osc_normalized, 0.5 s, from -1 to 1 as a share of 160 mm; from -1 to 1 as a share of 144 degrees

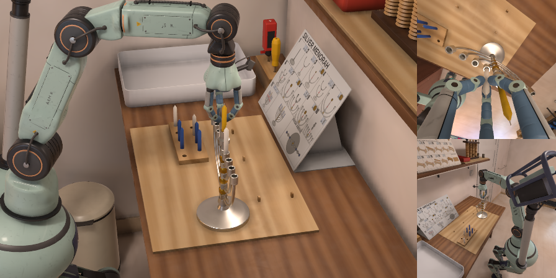R 433 -158 301, -1 0 -100, -9 -100 0, 7, tips 0 -12 146, 10 6 146, -10 6 146. Base. Camera 27 -1601 1201, 21 81 -54, 97 -25 0

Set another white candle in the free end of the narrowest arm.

[0.002, -0.002, -0.075, 0.000, 0.000, 0.000, 1.00, 0.000, 0.000, 0.000, 0.000, 0.000, 0.000, -0.004, -0.009, 0.000, 0.000, 0.000, 0.000]
